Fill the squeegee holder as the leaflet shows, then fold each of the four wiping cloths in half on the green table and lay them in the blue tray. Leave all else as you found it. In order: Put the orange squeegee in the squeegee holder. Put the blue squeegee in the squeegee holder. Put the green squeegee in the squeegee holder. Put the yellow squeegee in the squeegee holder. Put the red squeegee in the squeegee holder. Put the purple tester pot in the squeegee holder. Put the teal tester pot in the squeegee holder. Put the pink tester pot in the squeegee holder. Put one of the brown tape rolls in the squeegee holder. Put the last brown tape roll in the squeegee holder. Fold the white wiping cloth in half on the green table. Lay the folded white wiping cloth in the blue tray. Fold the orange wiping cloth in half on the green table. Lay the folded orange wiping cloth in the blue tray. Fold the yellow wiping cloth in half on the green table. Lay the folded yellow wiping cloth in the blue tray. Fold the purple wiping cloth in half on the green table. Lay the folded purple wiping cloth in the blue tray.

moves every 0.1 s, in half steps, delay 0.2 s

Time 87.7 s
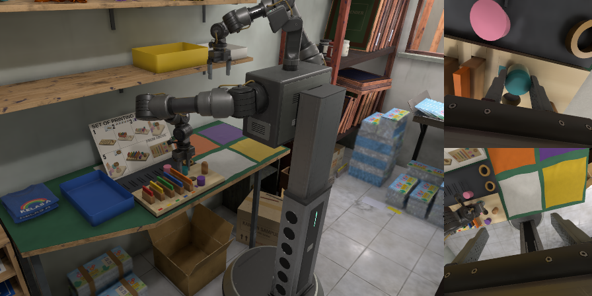C527 R502607647500600500573500569110e571519643 L460715599499600500571501571039e431615555

hold
hold
L500490500
L500480500
L500468500
L500460500499502498500
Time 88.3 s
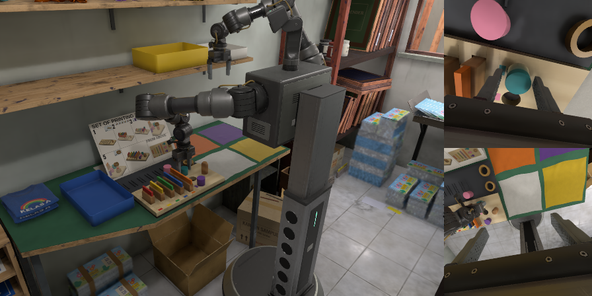C527 R502607647500600500573500569110e571519643 L460714599499600500571501571054e431615555

L498448501
L494444502
L476454509
L455470517
L440484521
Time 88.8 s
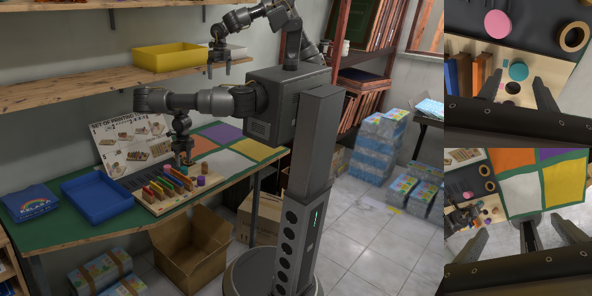C527 R502607647500600500573500569110e571519643 L459703599500600500571500570054e430608554

L433494522
L432506512
L436518501
L452532493e499510492
L472542494
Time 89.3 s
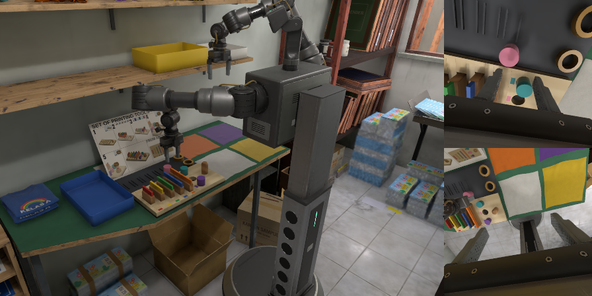C527 R502607647500600500573500569110e571519643 L444701603500600499571500570054e429604552

L488544496
L496544500
L501540502
L501532502
L502524499
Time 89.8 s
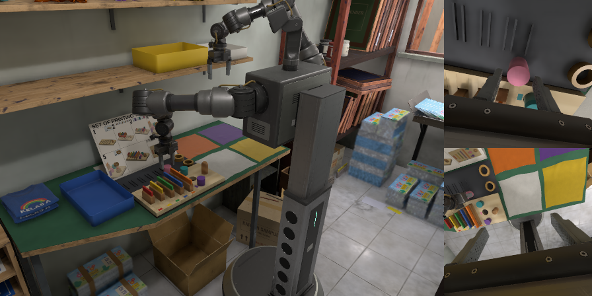C527 R502607647500600500573500569110e571519643 L438711602500600499571500570054e430609551

L499516498
L502510499
L500504500
hold
hold
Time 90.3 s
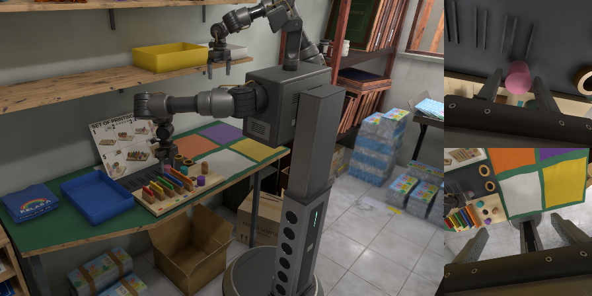C527 R502607647500600500573500569110e571519643 L438716602500600500571500570054e430613552

L500498500502500499494
hold
hold
L503500501500500500494
hold
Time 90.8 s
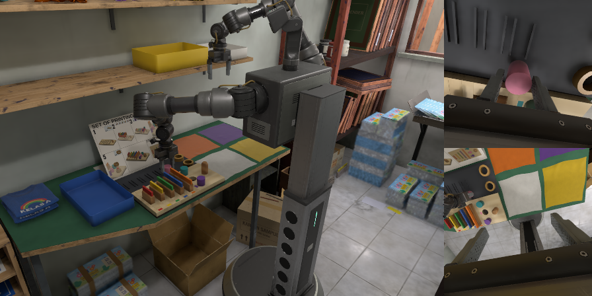C527 R502607647500600500573500569110e571519643 L438716602500600500571499570048e430613552

L500500500500500500494
hold
L500500500500500500494
hold
L500500500500500500494
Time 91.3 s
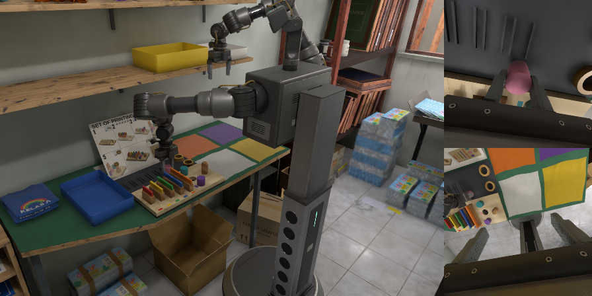C527 R502607647500600500573500569110e571519643 L438716602500600500571499570039e430613552

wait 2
L500492500
L500484500
L501472502
L503464501
L503452501
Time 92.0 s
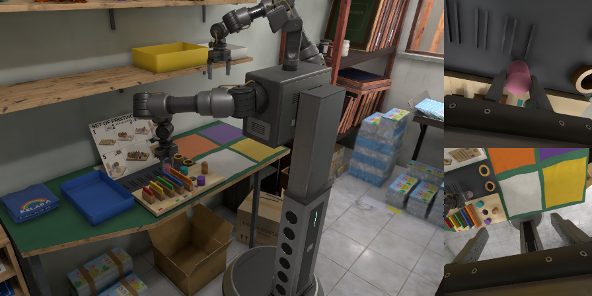C527 R502607647500600500573500569110e571519643 L438714602500600500571499570039e430612551

L506446504
L517444511
L531446518
L542448520
L547452516e503466525
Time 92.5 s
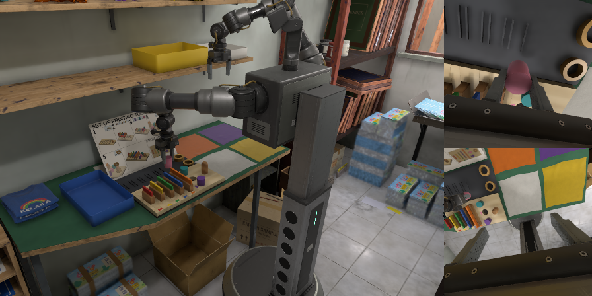C527 R502607647500600500573500569110e571519643 L440702604500600501571499570039e429606550

L554466500
L557482482
L562494465
L559496458
L556498452
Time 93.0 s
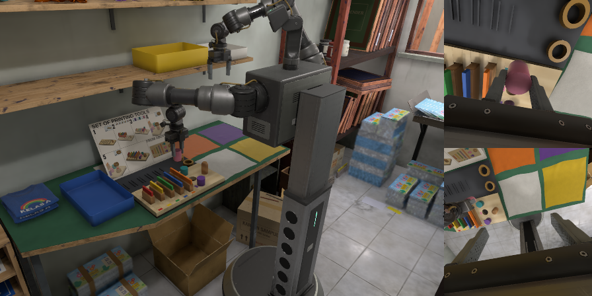C527 R502607647500600500573500569110e571519644 L453694604500600500571500570039e430600554

L553498449e497492493
L553500449e501482502
L549502451e501486502
L540512461e500506504
Re503504497 L526526473e501524504
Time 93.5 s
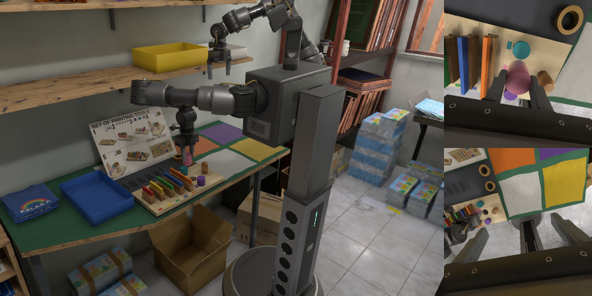C527 R502607647500600500573500569110e571519644 L466694592500600501571500570039e429599551

L512538487e501532502
L505544496e503538503
L502542499
L500538500
L500532500
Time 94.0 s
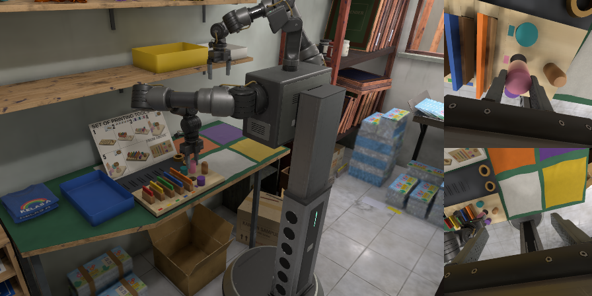C527 R502607647500600500573500569110e571519643 L471701587501600500571500570039e429604552

L500526500e503528497
L500518500e506526498
L500514500
hold
hold
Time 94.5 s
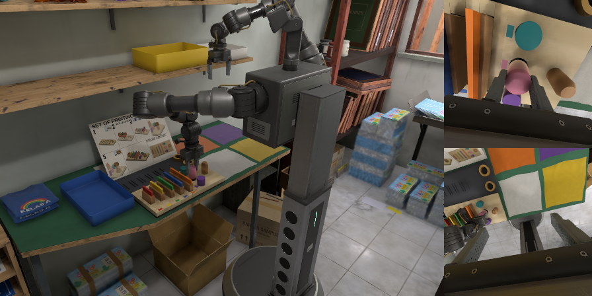C527 R502607647500600500573500569110e571519643 L471708587500600500571500570039e430611551

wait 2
L502500499
L503504501
L503508501
L502510499
L502510499
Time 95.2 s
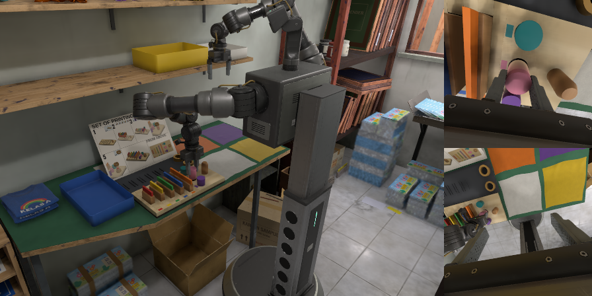C527 R502607647500600500573500569110e571519643 L471710587501600500571499570039e430612551

L500510500
L500512500
L500512500
L500512500
L500512500
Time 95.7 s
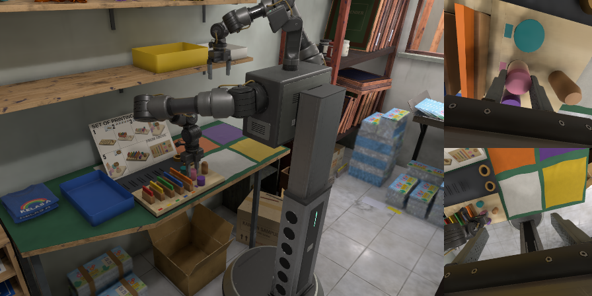C527 R502607647500600500573500569110e571519643 L471712587501600500571499570039e430614551

L500512500
L502510499
L502510499
L500510500
L500500500
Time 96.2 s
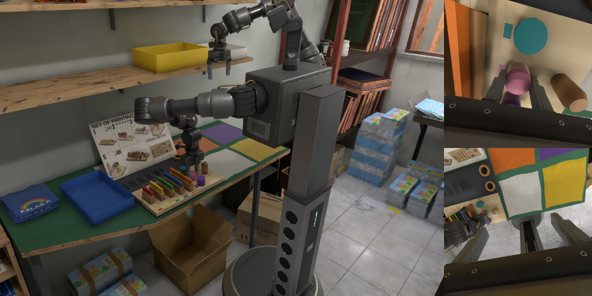C527 R502607647500600500573500569110e571519643 L472715587501600500571499570039e431617551

hold
hold
hold
hold
hold
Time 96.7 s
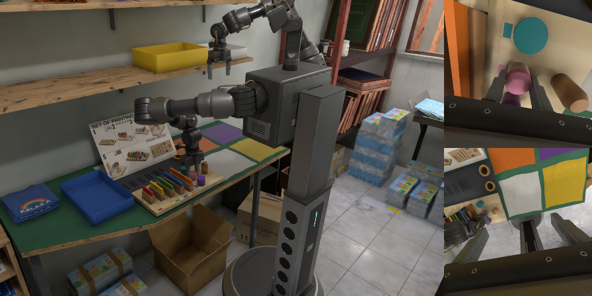C527 R502607647500600500573500569110e571519643 L472716587501600500571499570039e431617551

L500500500500500500533
hold
hold
hold
hold
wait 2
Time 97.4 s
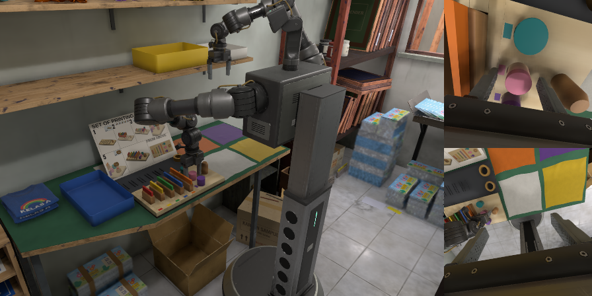C527 R502607647500600500573500569110e571519643 L471716587501600500571499570072e431617551

hold
L500490500
L500480500
L500470500498500501500
L502460499
L501448502
L500442504
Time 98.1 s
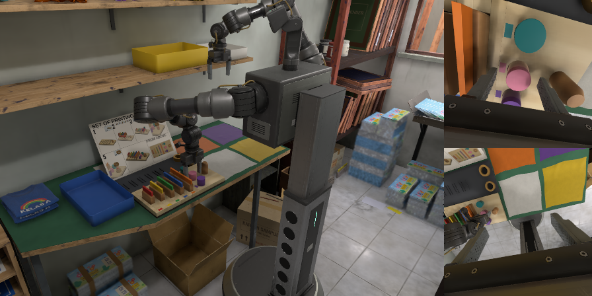C527 R502607647500600500573500569110e571519643 L471712587500600500571500570072e430615551

L491448516
L481460533
L471480552501498502500
L469494564
L475506572e512496547
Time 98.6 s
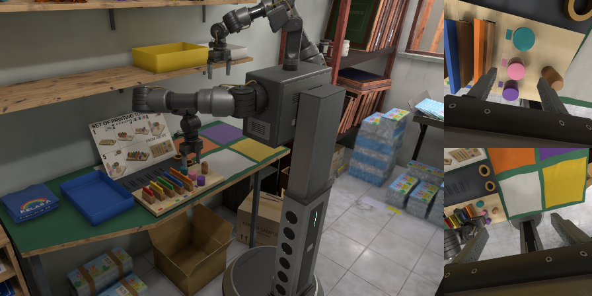C527 R502607647500600500573500569110e571519643 L470700590500600500571500570072e430606553

L482512576e515498554
L489516577
L491518576
L493520576
L493520576500500500500
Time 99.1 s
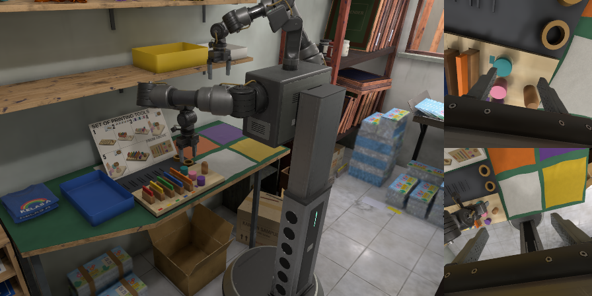C527 R502607647500600500573500569110e571519643 L464701607500600500571501571072e433605564

L492518574
L493520569
L495526553
L497534536
L498542516
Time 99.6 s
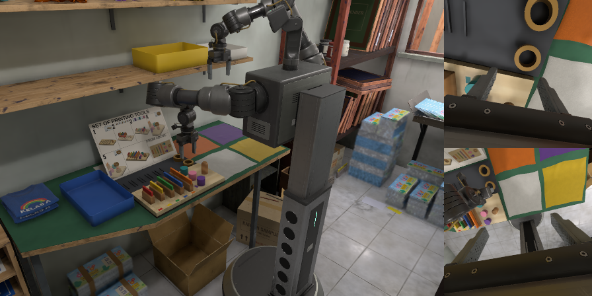C527 R502607647500600500573500569110e571519643 L462706626500600499571501571072e439609578

L498546505
L500544500
L500538500
L500532500
L500526500
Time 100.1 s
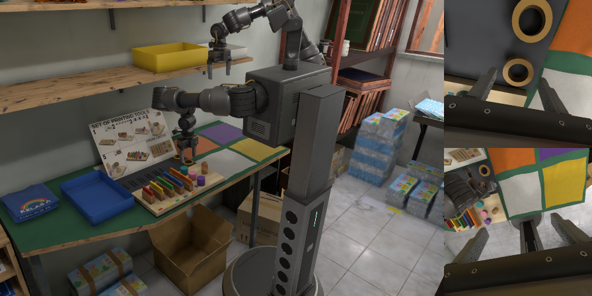C527 R502607647500600500573500569110e571519643 L462716630500600499571501571072e443616582

L502520499
L502514499
hold
L500502500
hold
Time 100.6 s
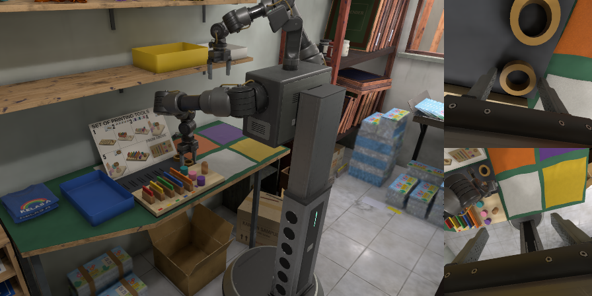C527 R502607647500600500573500569110e571519643 L462723630500600499571501571072e444620583

hold
L500500500500500500494
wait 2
L500498500500500500494
hold
L500498500500500500494
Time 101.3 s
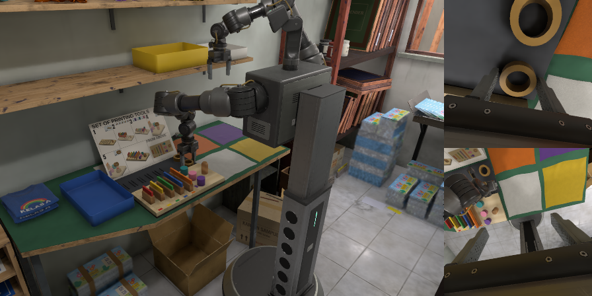C527 R502607647500600500573500569110e571519643 L462723630500600500571501571066e444620583

L500500500
L500500500500500500494
hold
L500500500500500500494
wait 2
L500492500
L500484500
L500472500
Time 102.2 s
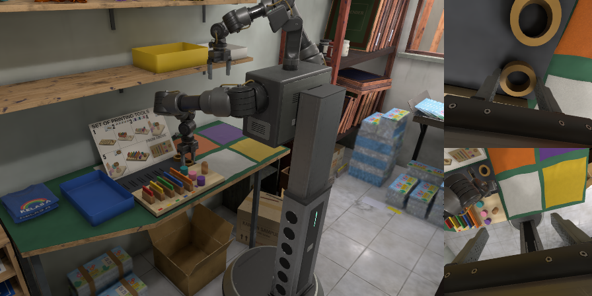C527 R502607647500600500573500569110e571519643 L462723630500600500571501571057e444620583

L502464499
L504452499
L505446496e490460495
L512442482e485454489
L520444469e485462482
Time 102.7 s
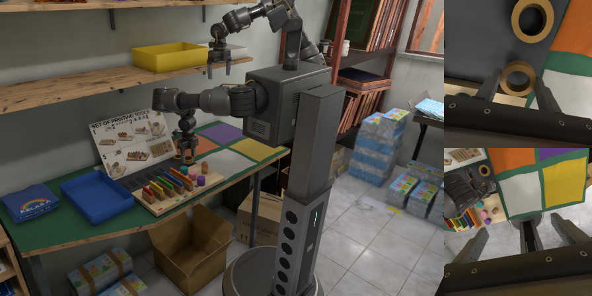C527 R502607647500600500573500569110e571519643 L462716630500600500571501571057e443616582

L528444457e480464471
L531444453
L536448449
L536452449e490458485
L542468449e495458493
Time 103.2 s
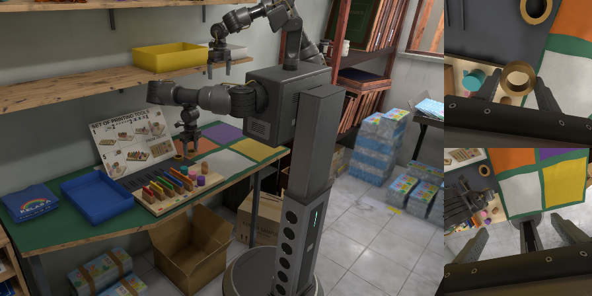C527 R502607647500600500573500569110e571519643 L467702623499600500571500571057e438606577

L547484449e497474499
L549494451e501494502
L546498454e502504506
L542498458e503504507
L537502464
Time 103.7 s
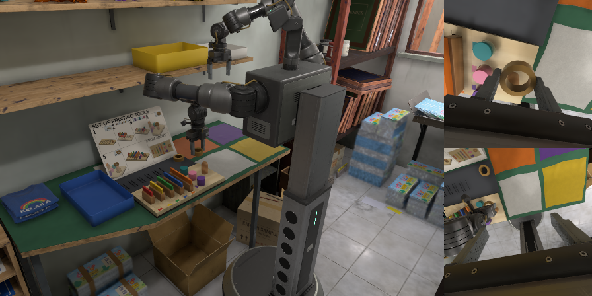C527 R502607647500600500573500569110e571519644 L478695610499600500571500571057e437599575

L527506475
L519514482
L509520490
L505522496
L502518499
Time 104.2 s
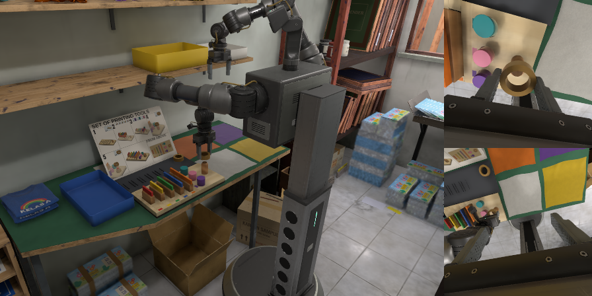C527 R502607647500600500573500569110e571519643 L485696602500600500571501571057e438601576

L500514500
hold
hold
hold
hold
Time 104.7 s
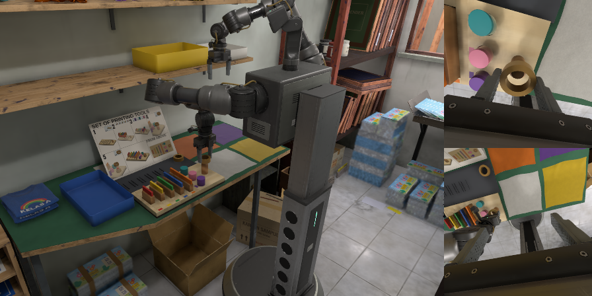C527 R502607647500600500573500569110e571519643 L486700601500600499571501571057e438605576

L500502500
L501504502
L501508502
L500510500
L500512500
L500512500
L500510500
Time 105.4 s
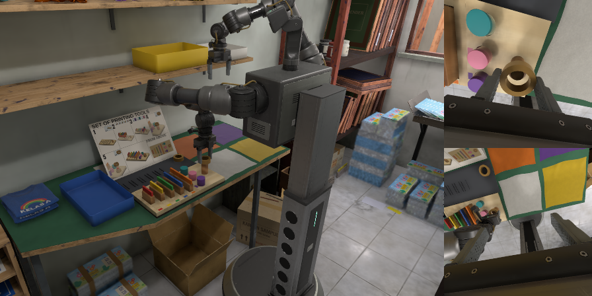C527 R502607647500600500573500569110e571519643 L486701602500600499571501571057e438606576

L500510500
L500512500
L502514499
L500512500
L500510500
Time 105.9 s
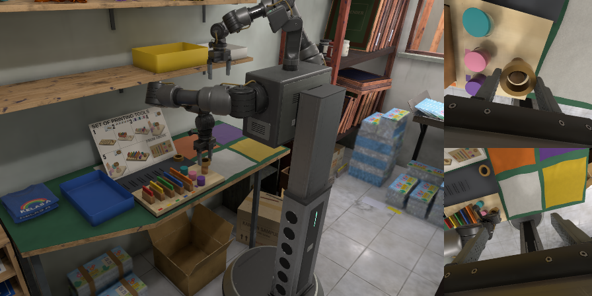C527 R502607647500600500573500569110e571519643 L486704602500600499571501571057e438609576

L500512500
L500512500
L500512500
L500512500
L500512500
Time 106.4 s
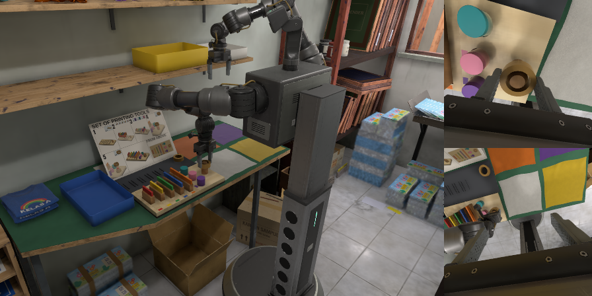C527 R502607647500600500573500569110e571519643 L486707602500600499571501571057e438611576

L500512500
L502512499
L502512499
L500512500
L500512500
